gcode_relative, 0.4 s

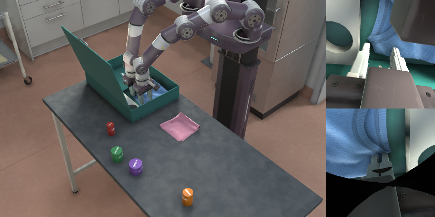R 475 -170 23, -2 0 -100, 100 -1 -2, 7. L 482 -56 51, -10 -1 -99, -99 0 10, 42. Base. Camera 1361 1156 1317, -47 -58 -66, -77 63 0

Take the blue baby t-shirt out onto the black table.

T1 G91 G1 X0.0 Y0.0 Z0.0 A0.0 B0.0 C0.0 S7.6
T2 G91 G1 X-1.4 Y1.4 Z-5.6 A0.0 B0.0 C0.0 S31.2
